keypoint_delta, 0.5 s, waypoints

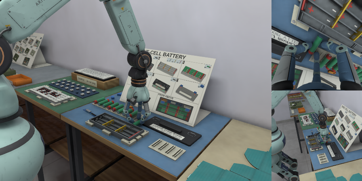R 15 417 801, -1 100 -1, -74 0 68, 31, tips 0 -23 147, 20 12 147, -20 11 147. Base. Camera 442, 1 34 94, 100 -2 0

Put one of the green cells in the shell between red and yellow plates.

R500509499504499499497499505t500500500i500500500m500500500
